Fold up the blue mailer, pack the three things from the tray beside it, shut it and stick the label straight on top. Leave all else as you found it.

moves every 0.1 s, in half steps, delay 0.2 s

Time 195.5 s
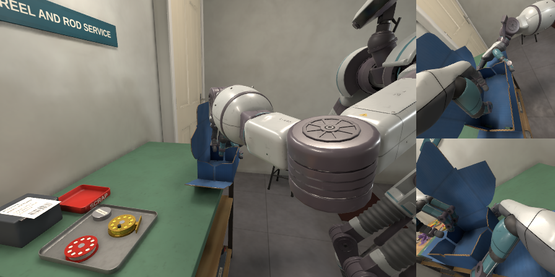C516 R519588488475539411404501527119t521474644i530643645m506641647e667598547 L513571456497600500514501401038t521471653i530413655m506411654e545531322

Rt500508504i499493503m500498501 Lt500501500i501500500
Rt500509504m500498501 Lt500504500i500498500
R500500500t500510504i499492504m500498501 L500500500
Rt501511504i499491504m500497501
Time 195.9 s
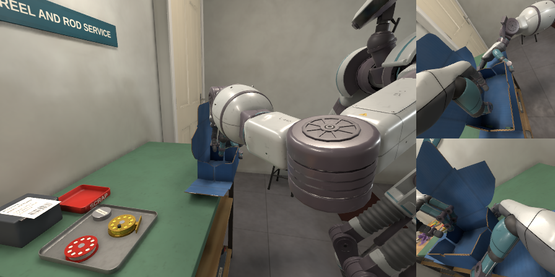C516 R519588488476539411404501527119t521475645i530641646m506639648e667598547 L513571457497600500514501401037t521471653i530414655m506413654e545531322

Rt501512504i500491504m500497501
Rt501513504i500490504m500496501
Rt500512504 L501498499
R504500499t500510504i499492504m500497501 L503490494
R506500500t500508503i499492503 L505480482503504506500
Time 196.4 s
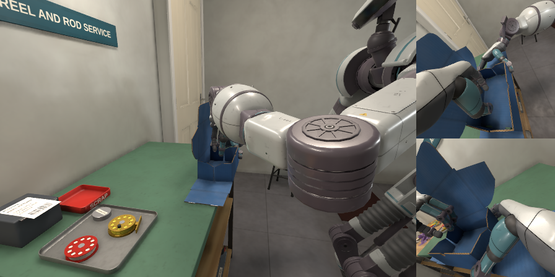C516 R519588488476539411404501527119t521477646i530641646m506638649e667598547 L513571457497600500514501401037t521471653i530414654m506413654e545531322

R506502500t500507503i499493503m500498501 L505466456505512517500
Rt500506502i499494502m500499500 L503458431508520526500
R501500499t500504501i499495502 L503456419511522528500
Rt500504501i499496502m500499500 L496464424512520530500t500498500i500501500m500502500
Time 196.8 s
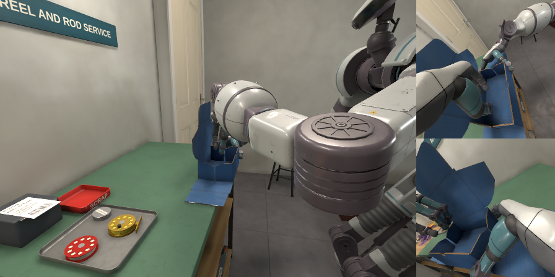C516 R520588488475539411404500527119t521476646i530641646m506638649e668598547 L513565450488599503508504400037t521471653i530414654m506413654e550528312

Rt500503501 L477484433515518530500t500495500i500505500m500505500e561484425
L459504443516514529500i500508500e559492435
Rt499502501 L446516450519512529500i500504500m500505500e556502446
L441520457519510529500t500497500i500504500m500505500e546508461
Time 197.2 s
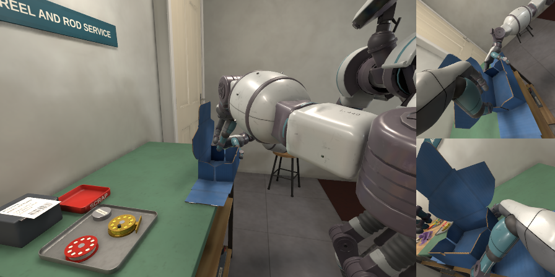C516 R520588488475539411404501527119t522477646i530643646m506639649e668598547 L509559435467593517491514401032t522468653i530416654m506416654e564524295

L440516472514506520500t500497500i500503500e523512483
Rt500503501 L439510489508504511500e500512503
L438504505504502507500t500497500
L438504513i500501500m500501500
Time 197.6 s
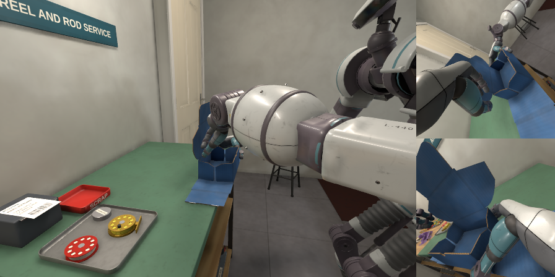C516 R520588488475539411404501527119t521476646i530642646m506638649e668598547 L496562428454583530481524405023t522465653i530422654m506422654e569527291

Rt499503501 L439506520t500493498i500505499m500503499
L449508519t501487497i500509498m500505499
Rt498504501i500494502m500498501 L472506511t501489497i500507498
Rt500499500i500501500m500503500 L504502499t499504502i500495501m500497501
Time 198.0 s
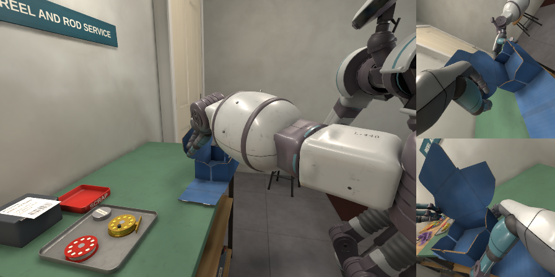C516 R520588488475539411404501527119t522476646i530641647m506638649e668598547 L483563431452582531480524405015t522460652i530425654m506424654e563530298

R501498499500500500500m500503500 L553496485m500496501
R501498499 L580494476t499510503i500491502m500494501e542474451
Rt500499500 L555496483500500500500t500509501i500493501m500494501
L517498495t500510500i500491500m500491500
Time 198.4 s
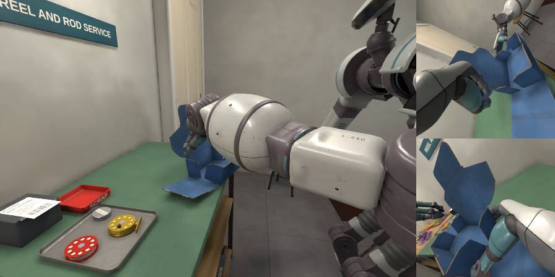C516 R520588488475539411404501527119t521477646i530640648m506640649e668598547 L487563430452582531480524405016t521460653i530423654m506423654e567528293

Ri500499500 Lt500511500i500489500m500490500
Lt500511500i500489500m500489500
L500500500t500511500i500490500m500490500
Lm500493500
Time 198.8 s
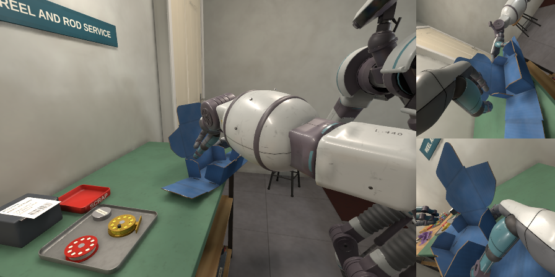C516 R520588488475539411404501527119t521476646i530640648m506640649e668598547 L492563429452582531480524405038t521471653i530413655m506413655e568527292

Lt500504500
hold
L503500500
L536498488496502499500
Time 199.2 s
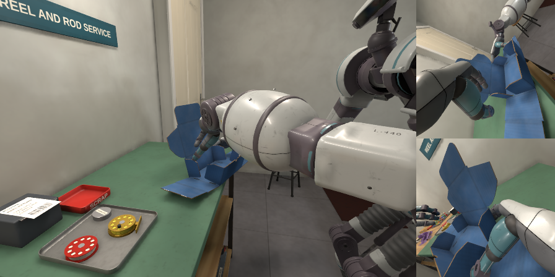C516 R520588488475539411404501527119t521476646i530639648m506640649e668598547 L492562428452582531480524405055t521480653i530405655m506404655e569527292

L575494474490502496500
L597490465482504490500
L598490463475506485500
L594492465471506484500e512466483
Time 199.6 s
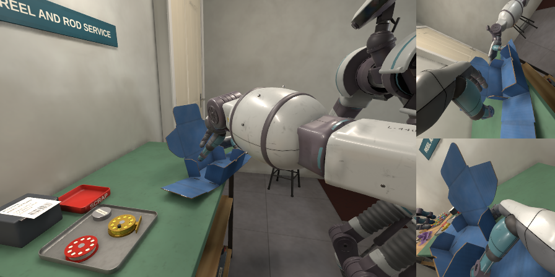C516 R520588488476539411404501527119t521476646i530639648m506640649e668598547 L503562425454585527480520404055t521480654i530405655m506404655e574523286

L587498463472504485500e513466482
R500500500 L562522454480502497500
L535552444489500508500
L512572438495496518500
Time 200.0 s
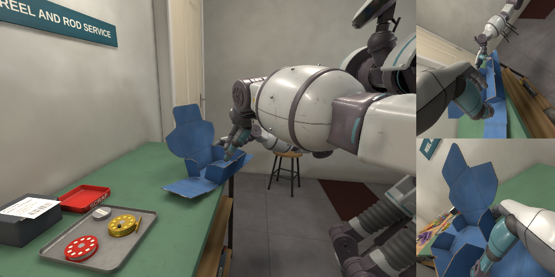C516 R520588488475539411404501527119t521476646i530639648m506640649e668598547 L522561416463592511477503403055t521480654i530405655m506404655e579516281

L501582435501494524500
L495586435501494527500
L495586435501494527500
L495584438501494527500
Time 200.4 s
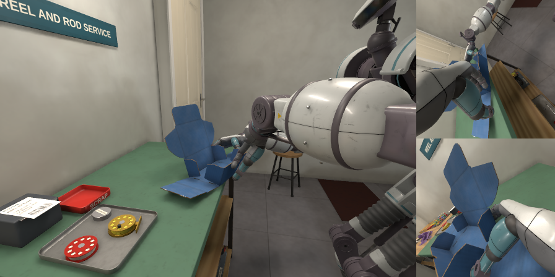C516 R520588488475539411404501527119t521476646i530639647m506640649e668598547 L524577402449586507481497402055t521480654i530405655m506404655e594513272

L495580441502496526500
L499554459501498518500
L502522482
hold
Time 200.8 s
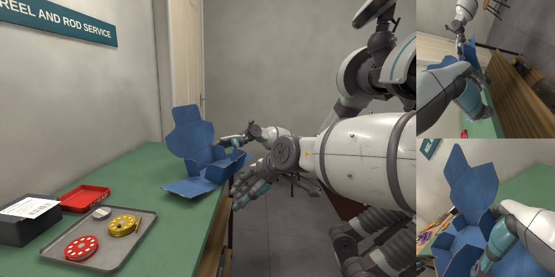C516 R520588488475539411404501527119t521476646i530639647m506640649e668598547 L523594389434575506485495401055t521480654i530405655m506404655e603510267

L499502501
hold
hold
L501498499
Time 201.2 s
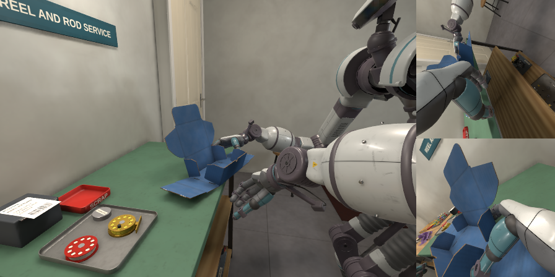C516 R520588488475539411404501527119t521476646i530639648m506640649e668598547 L523595388432573506486494401055t521480654i530405655m506404655e603510267

R504498501 L504498499
R506498500 L506498500
hold
hold
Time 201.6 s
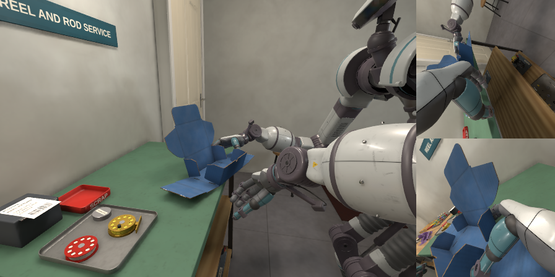C516 R520588488475539411404501527119t521476646i530639647m506640649e669598547 L523595388432573506486494401055t521480654i530405655m506404655e604510267

R500500500
hold
R508500514t500497498i500504498m500504497 L494478508502498493500t500502500i500497500m500498500
R521500539t500494496i500507496m500507495 L485442528502494482500t500506500i500494500m500494500
R526500553501498501500 L481414544500490472500t500509500i500491500m500491500
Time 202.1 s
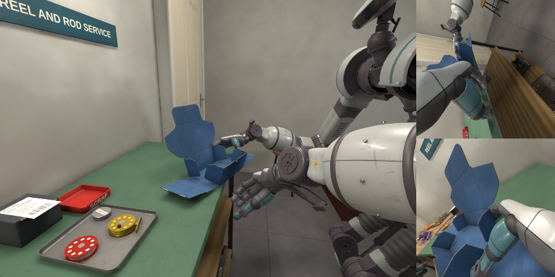C516 R521588489476539411404501527119t521476646i530640647m506641649e669598548 L523593388434575506486495401056t521480654i530404655m506404655e603510267

R518502550503492500500t497496497m500503497 L481402552501490466500t500511500i500489500m500489500e443514527
R504502541504486501500t500498499i500501499 L479402553501490466500t500512500i500489500m500489500e432516536
R490502530507480502500 L476412559502492468500t500512500i500489500m500489500e421522545
R483502522507476502500 L478432569503490469500t500512500i500489500m500489500e411528558
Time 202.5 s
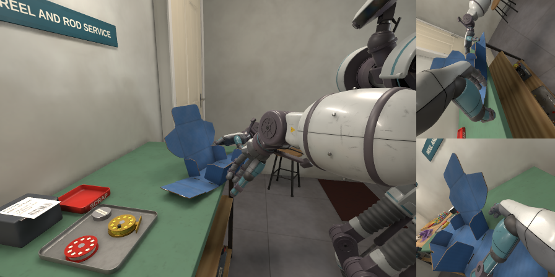C516 R525587499480541411402499522119t520470642i530646644m506646644e673592555 L520574399452588502493498400079t521491654i530392655m506392655e592512272

R480500522507474502500 L477460586502490473500t500511500i500489500m500489500e403534569
R481502524507476502500 L478484601499492476500t500511500i500489500m500488500
R481500524508476503500 L478496610500492477500t501510499i500490499m500488500
R483500522508476503500 L480498611500490477500t501510497i500491497m500489498
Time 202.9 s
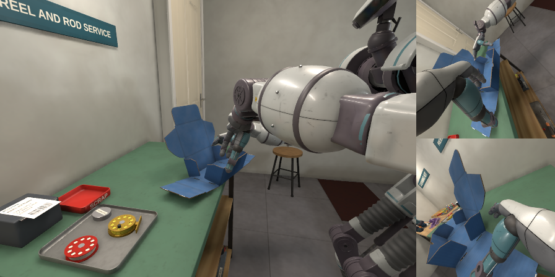C516 R522588504496545411400497503119t521470642i530646643m506646644e662589559 L516564417472596500499500400108t521506653i530377655m506378655e571520287

R483498522507476502500 L480500609500492477500
R483500522507476502500 L481500607502492479500e425522601
R483500520508476503500 L481504604502492479500t500501500e435516596
R486498517508480503500 L483516592500492483500i500499500
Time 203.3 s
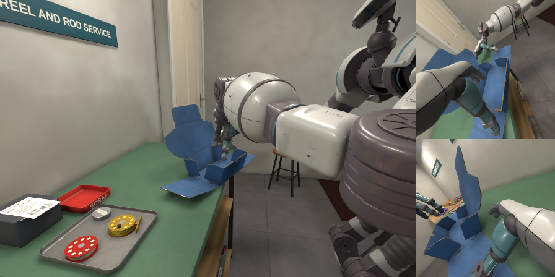C516 R519588509511550414401495484119t521470642i530646643m506646644e650585561 L512564441490599499506500400119t522516651i530369652m506368653e552527310

R493500510504488501500 L488546565500494489500
R499500501 L494574534502494493500
L498592510501494499500
L501594499501494501500e519538493
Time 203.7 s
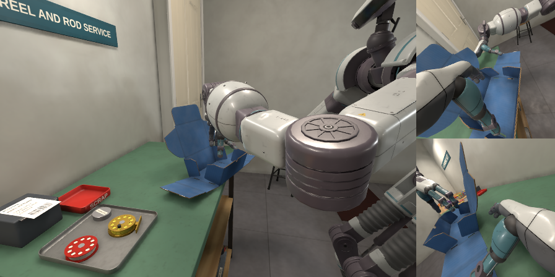C516 R517589512519553417404495474119t521470642i530646643m506646644e643583561 L510573456501600498511498401119t522516651i530368652m506367653e545533324

L503586497503492503500e519532490
L501566499501486501500
L501536499501476501500
L503508500501472501500
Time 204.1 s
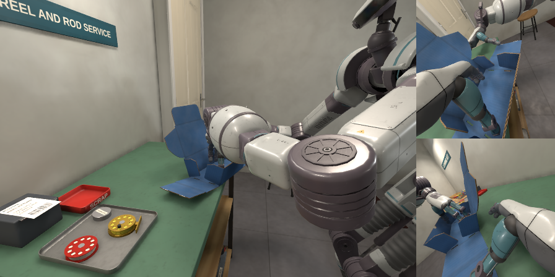C516 R517588511519553417403495475119t521470642i530646643m506646644e643583561 L510592456501600499518499402119t522516651i530368652m506367653e548541323

L506498500500474500500
L508498503500478500500
L510500504499480501500
L510502504499480501500
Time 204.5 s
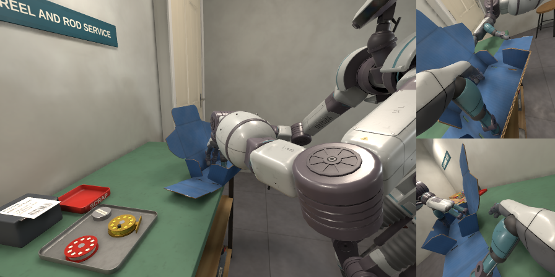C516 R518588511519553417403494475119t521470642i530646643m506646644e643583561 L511592456501600500536499407119t521516651i530368652m506367653e550543322

L510500504500480500500
L510500504500480500500t500500499
L510500504501480501500
L510500504500480500500
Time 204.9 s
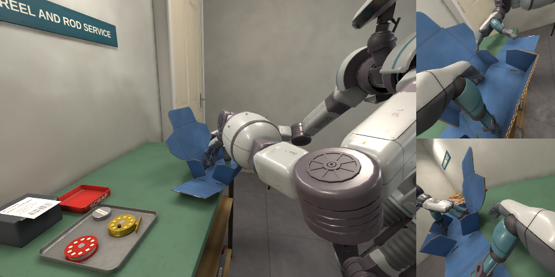C516 R518588511519553417403495475119t521470642i530646643m506646644e643583561 L513593457501600499550499414119t521516651i530368652m506367653e551546323

L510500504500480500500t501501499
L507500504500484500500t501500501i500503501m500502501
L504502501500498500500t501498502i500504502m500503502e497496500
L501502499499510501500i500504502m500504501
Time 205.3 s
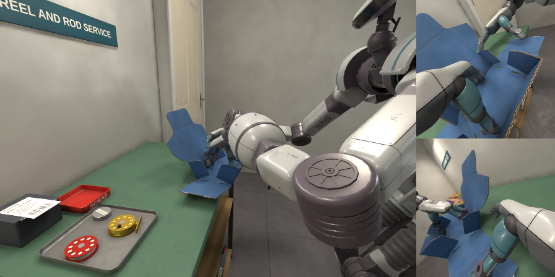C516 R518588511519553417403495475119t521470642i530646643m506646644e643583561 L515592458501600500562499421119t520515650i530368652m506368653e551548324

L499500499499516501500t501496502m500504501
L500498500500516500500t500495501i500504501m500505500
L499500499501514499500t500496501i500505501m500505500
L500502497501514499500t500494501i500505500m500505500
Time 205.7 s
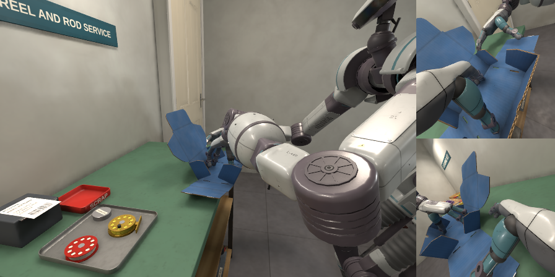C516 R517588511519553417403495475119t521470642i530646643m506646644e643583561 L515592458500600499554499416119t521512652i530373654m506373655e551546324

L500500497500516500500t500495501i500504500m500505500
L499500499500516500500t500493500i500506499m500505500
L499500499500514500500t500492500i500505500m500505500
L500502497500514500500t500493499i500505500m500505500
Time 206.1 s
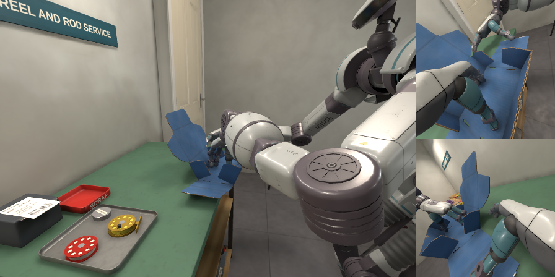C516 R518588511519553417403494475119t521470642i530646643m506646644e643583561 L515593457500600499544499410105t521505654i530380655m506379654e550545323

L500506497500512500500t500494499i500505500m500505500
L500514500500508500500t500498500i500505500m500505500
L500528500i500501500m500501500
L500532500499502499500t500495500i500503500m500502500
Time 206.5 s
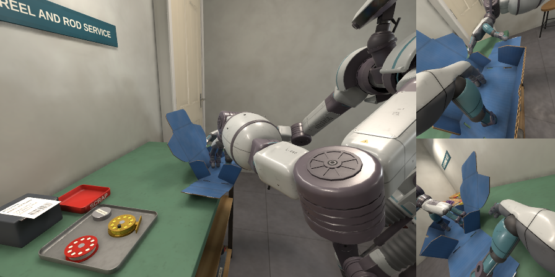C516 R518588511519553417403494475119t521470642i530646643m506646644e643583561 L515594457500600499536500407091t521497653i530387654m506385654e550544322

L501534499t500488500i500506500m500503500
Lt500482500i500510501m500505501
hold
Lt501485501i500509501
